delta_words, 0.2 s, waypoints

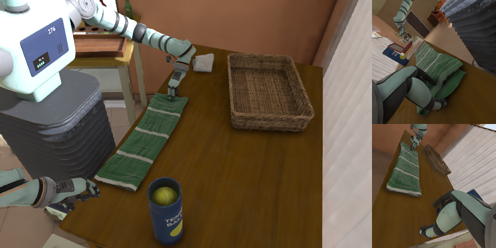R -259 611 340, 8 100 5, 86 -9 50, 36, tips 12 6 105, 13 72 105, 5 36 62. L -54 720 896, -3 100 -8, 35 9 93, 24, tips 13 -13 104, 12 -63 105, 5 -36 62. Base. Camera 1514, 0 70 71, 100 0 0

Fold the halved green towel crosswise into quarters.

R right 0 open 1t501499500i500500500m500500500 L down 2 near 2 tipaway 0 close 19t500494500i500506500m500500500 B499500500
